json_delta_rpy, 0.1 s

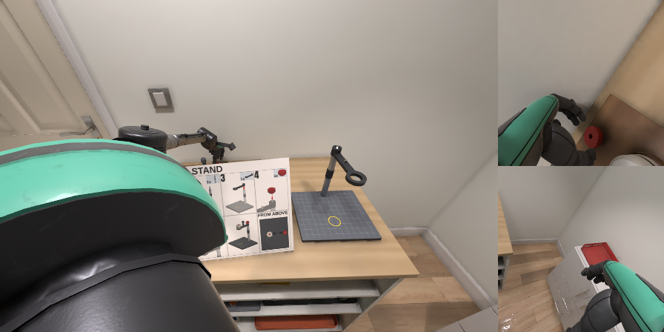R 386 -299 388, 0 0 -100, 100 0 0, 96, tips 15 -12 123, 21 106 124, 4 106 125, -13 107 122, -28 104 102. L 404 770 50, -13 17 -98, -79 -61 0, 46, tips 15 -16 124, 23 -77 125, 6 -77 125, -10 -40 66, -21 -39 60. Base. Head 52 36. Camera 77 69 593, 47 63 -61, 78 -62 -4

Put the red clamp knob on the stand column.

{"left": {"position": {"x": -0.3, "y": 0.2, "z": -5.2}}}
